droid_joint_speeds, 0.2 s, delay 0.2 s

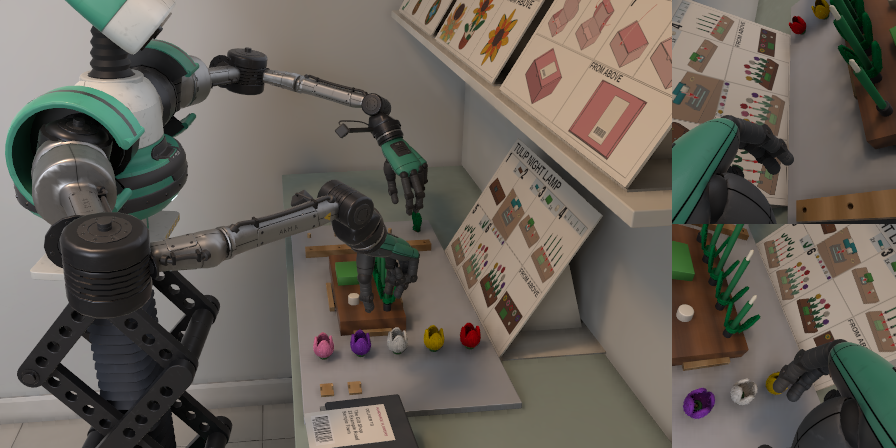R joints 75 68 -77 111 89 -52 -12, 472 -188 155, 0 0 -100, 62 79 0, 47, tips 15 16 125, 24 77 125, 6 78 126, -10 40 66, -21 39 59. L joints 84 67 -91 92 110 -47 -47, 527 275 126, 9 2 -100, -51 86 -3, 55, tips 15 -12 125, 24 -82 126, 6 -82 126, -10 -40 66, -21 -39 59. Torso joints 318. Base. Camera 456 -1187 723, -5 91 -40, 100 4 -2

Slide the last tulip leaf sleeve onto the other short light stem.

[-0.01, 0.00, -0.01, 0.00, 0.00, 0.01, 0.00, 0.51, 0.000, 0.000, 0.000, 0.000, 0.000, 0.000, 0.000, 0.000, 0.000, 0.000, 0.000, 0.000, 0.000, 0.000, 0.000, -0.03, -0.49, -0.01, -1.29, 0.45, -0.75, -1.39, 0.43, 0.000, 0.000, 0.000, 0.000, 0.000, 0.000, 0.000, 0.000, 0.000, 0.000, 0.000, 0.000, 0.000, 0.000, 0.000, 0.004, 0.000, 0.000, 0.00]
